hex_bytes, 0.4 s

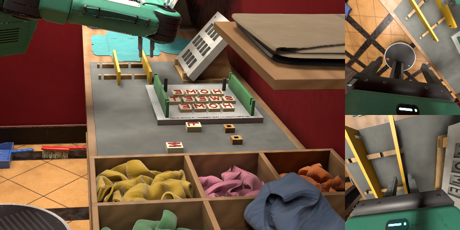R -76 553 2022, 0 100 1, 99 0 15, 30. L -358 352 1950, 0 100 0, 73 0 -68, 110. Base. Camera 636, 1 37 93, 100 -4 0

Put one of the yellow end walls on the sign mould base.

7F880F9478017FA7DABB1800800800800800800000800800800
